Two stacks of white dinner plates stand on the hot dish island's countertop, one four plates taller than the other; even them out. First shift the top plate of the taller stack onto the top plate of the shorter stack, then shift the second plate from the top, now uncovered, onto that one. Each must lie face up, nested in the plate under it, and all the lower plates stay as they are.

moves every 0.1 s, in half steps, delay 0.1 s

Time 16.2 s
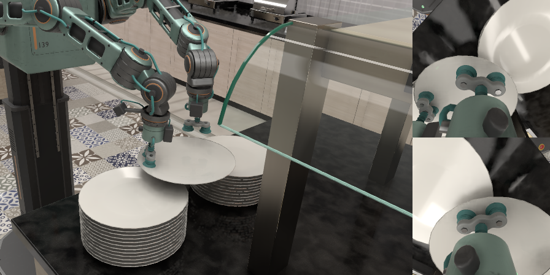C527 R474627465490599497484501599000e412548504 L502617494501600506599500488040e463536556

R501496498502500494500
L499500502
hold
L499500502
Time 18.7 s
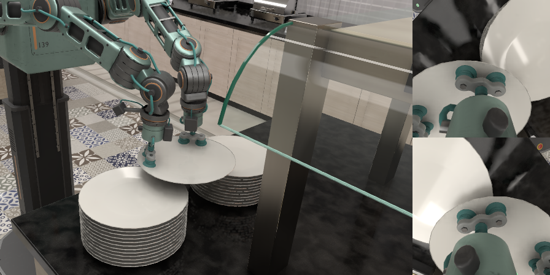C527 R474627464491600499484500599000e412548504 L500627492504600507599497488000e461541553

hold
hold
L501494498494500500500
hold
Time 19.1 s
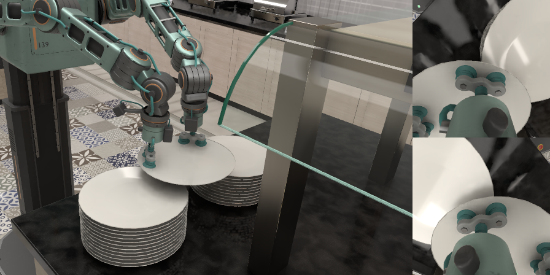C527 R474627464491600499484500599040e412548503 L500627493503600508599498488000e461542553

R500498503
R500496503 L500494500
R496486502500502497500 L502494504494496500500
R486472504499506492500 L507496514494490500500
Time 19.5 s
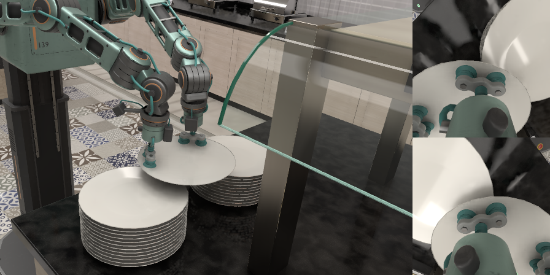C527 R474627464492600499484500599040e412548503 L500627493503600507599498489000e461542553

R471460506499510483500 L512496529494482500500
R451454513500514476500 L518496543494472500500
R437454517500516470500 L522496551496466499500
R432458517499518467500e450388520 L522498551496464499500
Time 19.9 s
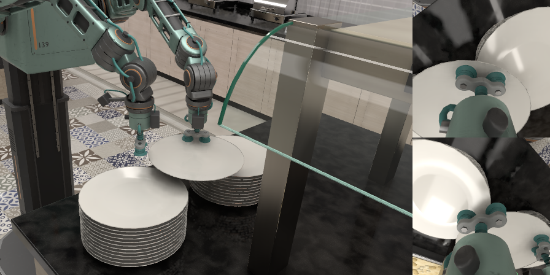C527 R467619466506600498492502600040e408530507 L503627499501600507600498506000e463537556

R430462516501518469500e435400501 L523502547496464499500
R431464514500518470500e432412496 L524504542496464499500
R433468516500518470500e436426500 L524508540496464499500
R433470516501518469500e439438502 L525510541496464499500
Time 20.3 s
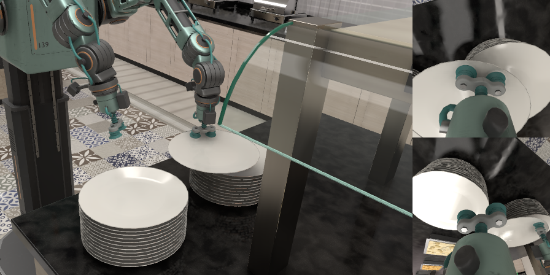C527 R453610469530595495507503600040e395508510 L508628509499600508594498533000e467533560

R446474513503516473500 L527510539496464499500
R462478509500512482500 L526512537496464499500
R480486504501506490500 L525512530497470497500
R493494502501502496500 L520510523497478497500
